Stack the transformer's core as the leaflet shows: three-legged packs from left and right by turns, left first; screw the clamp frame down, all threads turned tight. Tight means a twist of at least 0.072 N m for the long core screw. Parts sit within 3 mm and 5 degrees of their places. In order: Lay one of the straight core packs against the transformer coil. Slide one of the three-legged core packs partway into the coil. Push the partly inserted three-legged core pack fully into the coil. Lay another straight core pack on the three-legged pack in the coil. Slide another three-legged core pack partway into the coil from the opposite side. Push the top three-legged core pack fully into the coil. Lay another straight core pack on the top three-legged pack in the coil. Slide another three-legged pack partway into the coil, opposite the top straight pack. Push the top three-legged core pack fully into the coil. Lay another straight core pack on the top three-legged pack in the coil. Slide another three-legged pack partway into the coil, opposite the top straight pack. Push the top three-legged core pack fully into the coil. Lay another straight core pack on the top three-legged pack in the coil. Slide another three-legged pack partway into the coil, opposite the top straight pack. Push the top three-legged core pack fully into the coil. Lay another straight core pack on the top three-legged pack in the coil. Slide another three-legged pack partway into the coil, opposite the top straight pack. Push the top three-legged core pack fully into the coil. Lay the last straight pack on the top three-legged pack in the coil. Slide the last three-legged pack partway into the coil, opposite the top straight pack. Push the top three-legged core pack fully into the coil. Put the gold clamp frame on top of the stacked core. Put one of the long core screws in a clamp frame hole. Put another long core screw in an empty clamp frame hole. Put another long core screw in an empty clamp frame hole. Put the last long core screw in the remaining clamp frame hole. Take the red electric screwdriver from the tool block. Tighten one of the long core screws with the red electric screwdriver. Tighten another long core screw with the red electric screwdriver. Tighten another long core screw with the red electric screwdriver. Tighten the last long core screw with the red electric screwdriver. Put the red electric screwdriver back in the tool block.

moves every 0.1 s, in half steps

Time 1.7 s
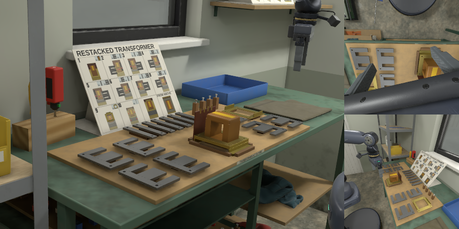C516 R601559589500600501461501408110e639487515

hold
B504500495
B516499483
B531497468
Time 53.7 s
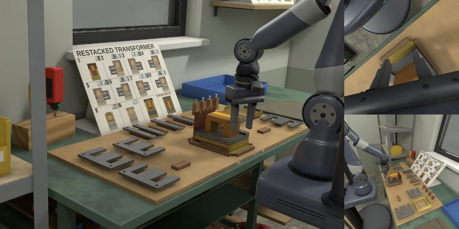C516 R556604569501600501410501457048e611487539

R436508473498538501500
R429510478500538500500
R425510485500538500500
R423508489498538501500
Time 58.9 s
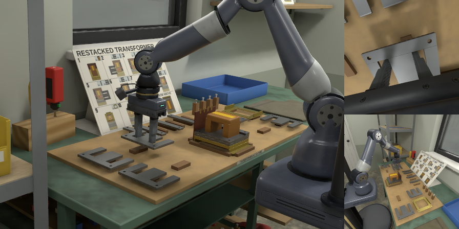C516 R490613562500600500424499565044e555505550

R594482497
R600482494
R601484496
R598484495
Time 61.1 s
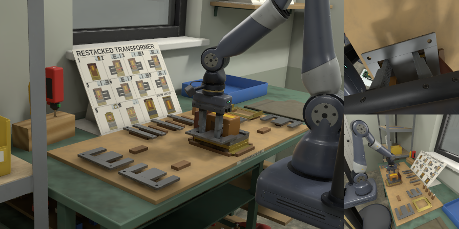C516 R536612574500600499423500564044e587491550

R522496526
R517498520
R512500514
R508500506
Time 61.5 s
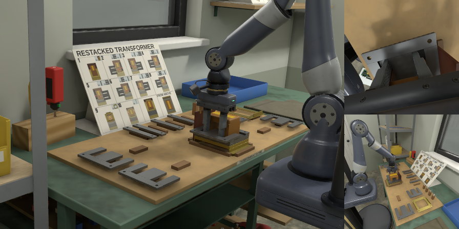C516 R539612578500600500423500564044e588490551

R504500502
hold
R501498502
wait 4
R500500500
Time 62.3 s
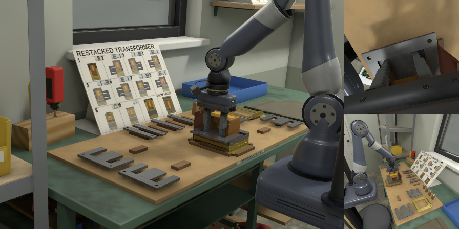C516 R539612578500600500423500564044e588490551

hold
hold
R501498502
hold
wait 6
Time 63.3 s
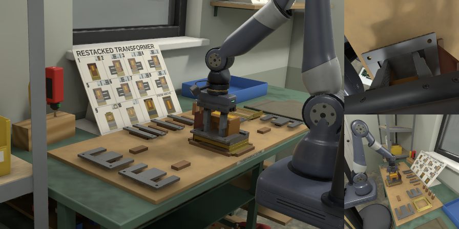C516 R539612579500600500423500564044e588490552

R500500500500500500510
hold
hold
hold
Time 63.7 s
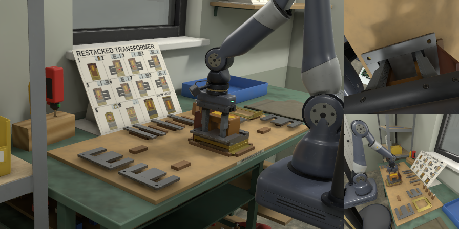C516 R539612579500600500423500564054e588490552

R503496500
R503482500
R497472497
R485478482
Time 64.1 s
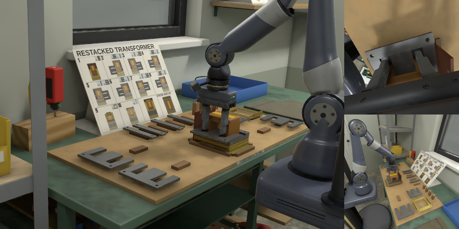C516 R538608578500600500423500564054e590490550

R472488466
R464498457
R467512457
R481540474
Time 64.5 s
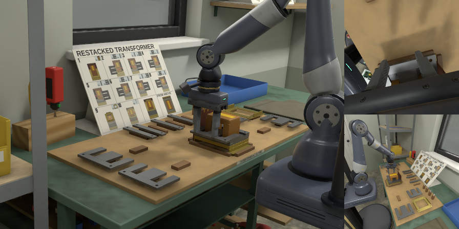C516 R531610569501600500423500564054e587490548

R496558495
R508540509
R514512514
R518500519501500502500
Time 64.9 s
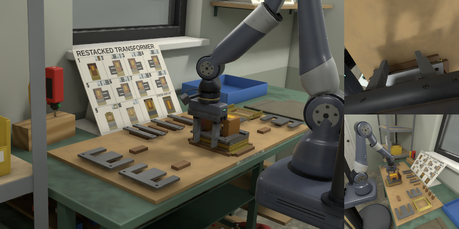C516 R532617571500600500423500564054e581492551

R518498521
R517498520
R514500514
R511500509
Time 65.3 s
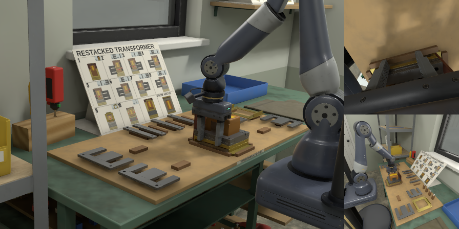C516 R535617574500600500423500564054e583492552

R506500508
hold
hold
R492488494500494500500
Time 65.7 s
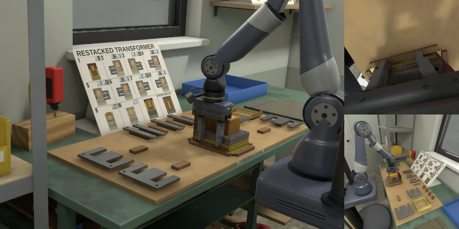C516 R535617574500600500423500564054e583492552

R479476484500488500500
R470468483500478500500
R467468492500468500500
R466476503500464500500
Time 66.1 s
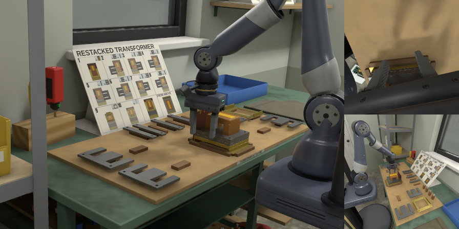C516 R529610572500600500412500548054e584491550

R467486510500464500484
R465494514498464501500
R462496517498464501500
R457498521500464500500
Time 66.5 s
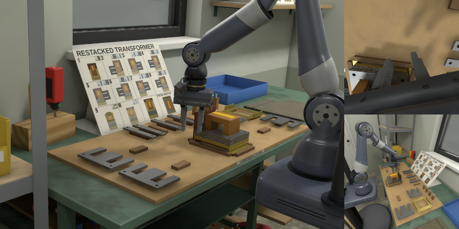C516 R520609575500600500403500522038e579493552

R458502522500464500500
R461502522500464500500
R464502525500464500500
R469502529500464503500
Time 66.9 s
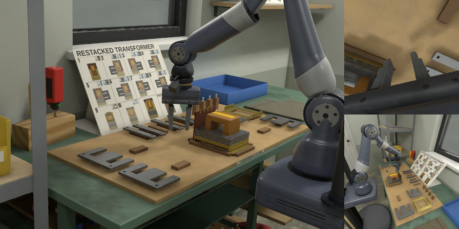C516 R511609581500600500400500494038e572496555

R479502531500464503500
R485502531500464500500
R489502533500464500500
R490504532500464500500
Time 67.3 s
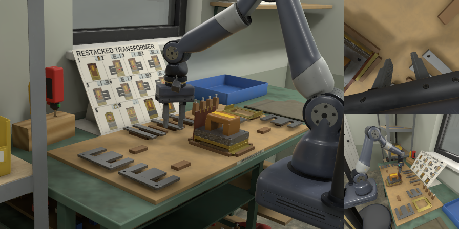C516 R508610588500600500406500467038e568499559

R490504529501464502500
R486508527501464502500
R484510524500464500500
R481510521500464500500
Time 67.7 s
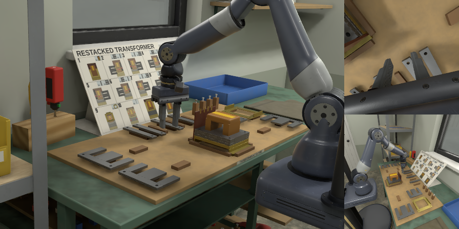C516 R504612593500600500419500442038e564502562

R479510518500464500500
R479510518500466500500
R481510518501470502500
R491506511500482503500
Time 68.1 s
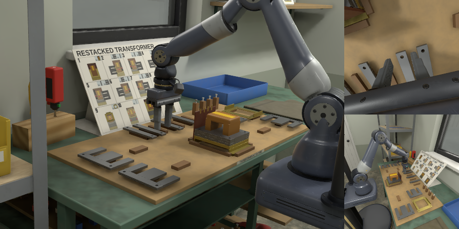C516 R499615597500600500435500424038e560506565

hold
R503498500500500500500
hold
R502500499
R503508497
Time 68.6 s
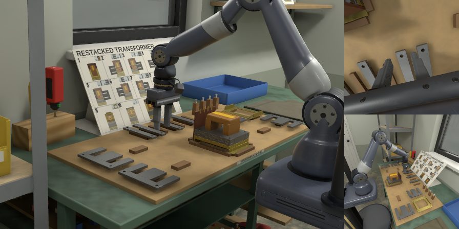C516 R499615597500600500436500424038e560506566

R504516499
R503520500
R503520500
R502514499
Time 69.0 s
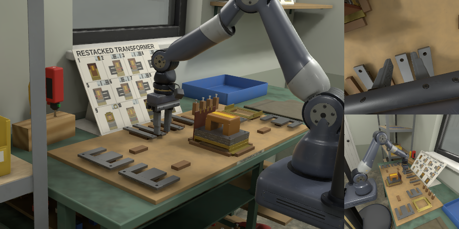C516 R500619597500600500435500424038e558507566

R502508499
hold
R503500500
R503498500500500500462
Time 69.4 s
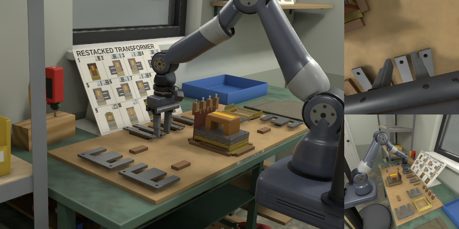C516 R499620597500600500435500424038e557508567

hold
hold
hold
hold
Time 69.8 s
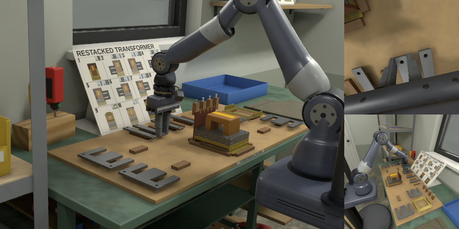C516 R500620597500600500435500424022e557508567

hold
hold
R501486502
R503476500
R502472499
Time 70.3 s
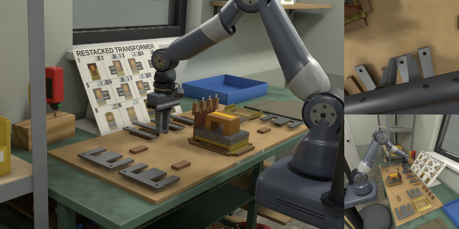C516 R500617597500600500435500424021e558507566

R500474500
R501484502
hold
R503498500
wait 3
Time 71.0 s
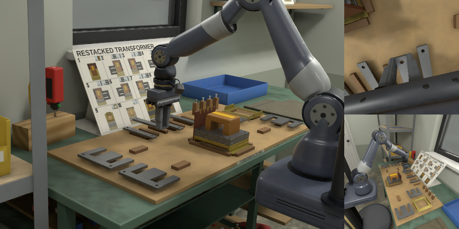C516 R500615597500600500435500424021e560506566

R520490478
R539480454
R555474438501498502500
R565474432
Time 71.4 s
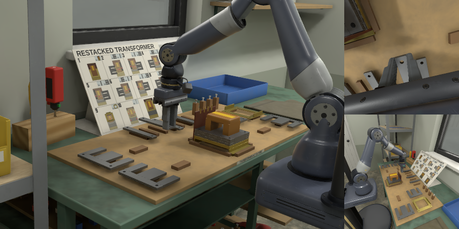C516 R507612589500600500436500423021e566500560

R575474431
R579476433
R582480436500498500500
R583484440
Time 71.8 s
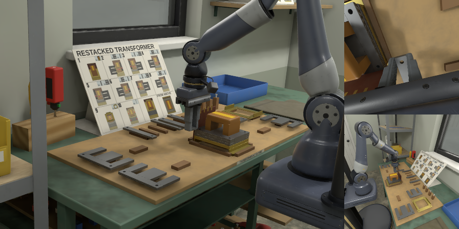C516 R523607573500600501437500423021e582492550

R586488443
R588490449
R589496469
R587502492
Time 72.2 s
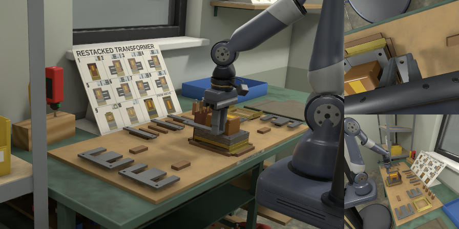C516 R542605563499600501437500422021e600488543

R557510518499502498500
R524514535500504500500
R506510529
R502502512
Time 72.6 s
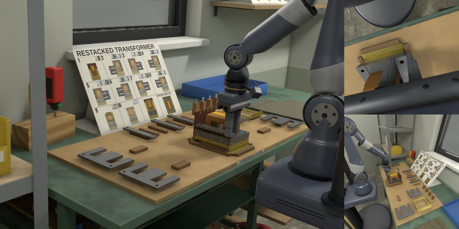C516 R550608568500600500435500424021e602487543

hold
hold
R500500500500500500500
hold
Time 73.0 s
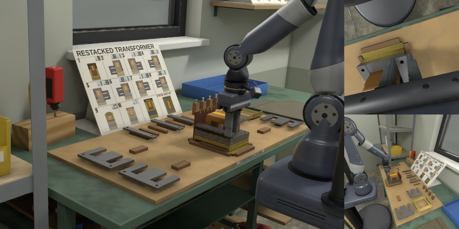C516 R550608568500600500436500424021e602488543

R500504506
R501510510
R499510508
R500506506
